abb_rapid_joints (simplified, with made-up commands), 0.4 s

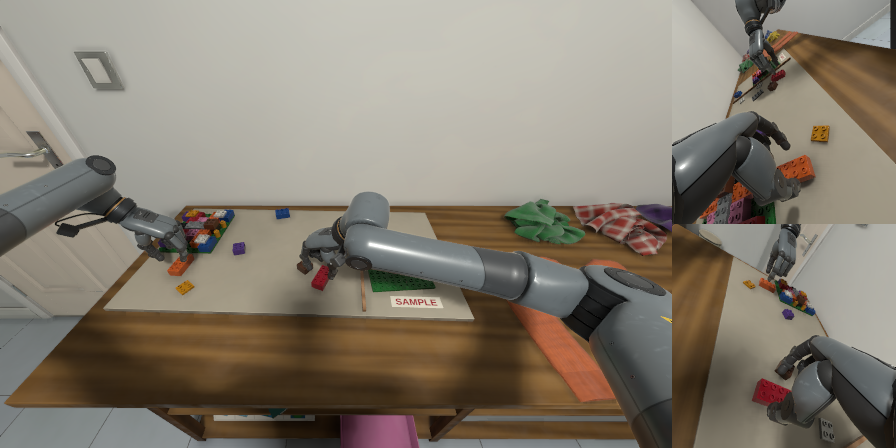R joints 65 45 -64 115 61 -60 27, 527 61 64, 1 0 -100, 54 84 1, 27, tips 17 16 124, 26 76 125, 6 44 74, -13 40 66. L joints 50 82 -46 72 127 -84 -81, 550 452 66, 0 0 -100, -17 99 0, 26, tips 16 -17 123, 26 -76 125, 6 -44 75, -13 -40 66. Torso joints 537. Base. Head 3 38. Camera 137 4 505, 79 4 -61, 5 -100 0
T_ROB_R: MoveAbsJ [64.6,44.7,-64.1,114.9,61.4,-59.9,26.5], v10, fine, tool0;
T_ROB_R: g_MoveTo 26.9;
T_ROB_R: Set_thumb [16.5,16.4,123.7];
T_ROB_R: Set_index [26.2,75.8,124.7];
T_ROB_R: Set_middle [5.6,43.9,74.5];
T_ROB_R: Set_ring [-13.1,40.1,66.4];
T_ROB_L: MoveAbsJ [49.8,82.4,-46.0,72.4,127.0,-84.4,-81.0], v10, fine, tool0;
T_ROB_L: g_MoveTo 26.4;
T_ROB_L: Set_thumb [16.5,-17.0,123.1];
T_ROB_L: Set_index [26.2,-75.8,124.9];
T_ROB_L: Set_middle [5.6,-44.1,74.8];
T_ROB_L: Set_ring [-13.1,-40.2,66.5];
Set_torso [536.6];
Set_base [0.0,0.0,0.0];
Set_head [2.8,37.6];

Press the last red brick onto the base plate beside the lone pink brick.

T_ROB_R: MoveAbsJ [64.2,44.5,-64.4,114.7,61.0,-59.5,26.5], v10, fine, tool0;
T_ROB_R: g_MoveTo 27.3;
T_ROB_R: Set_thumb [16.6,16.1,123.7];
T_ROB_R: Set_index [25.8,75.9,124.6];
T_ROB_R: Set_middle [5.6,43.9,74.6];
T_ROB_R: Set_ring [-13.4,40.0,65.6];
T_ROB_L: MoveAbsJ [49.7,82.4,-46.0,72.5,126.8,-84.2,-80.9], v10, fine, tool0;
T_ROB_L: g_MoveTo 26.5;
T_ROB_L: Set_thumb [16.6,-16.8,123.1];
T_ROB_L: Set_index [25.8,-75.7,124.8];
T_ROB_L: Set_middle [5.6,-44.1,74.9];
T_ROB_L: Set_ring [-13.4,-40.1,65.7];
